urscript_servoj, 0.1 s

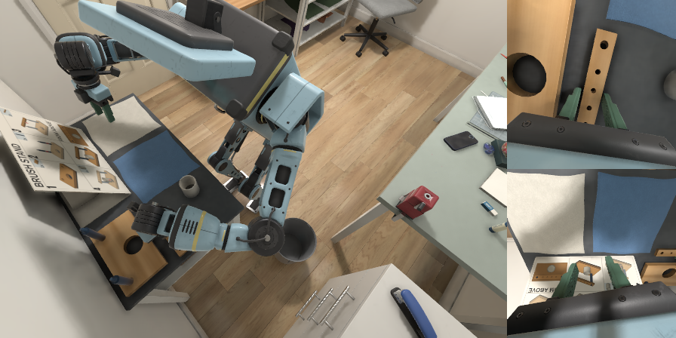R joints 100 55 -42 127 88 -115 54, 434 -271 943, 15 3 -99, -20 98 0, 50. L joints 97 32 -69 95 -104 88 -35, 536 120 758, -1 -20 -98, -100 5 0, 39. Torso joints 318. Base. Camera 497 475 1567, -38 -32 -87, -69 72 3
servoj([1.7388, 0.9532, -0.7343, 2.2228, 1.5415, -2.0153, 0.9372]) # right
rq_move(139) # right
servoj([1.6934, 0.5589, -1.2085, 1.6545, -1.8214, 1.5381, -0.6113]) # left
rq_move(164) # left
set_torso([0.318])
set_base([0.000, 0.000, 0.0000])

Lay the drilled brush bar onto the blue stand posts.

rq_move(254) # left
set_base([0.000, 0.000, -0.0004])
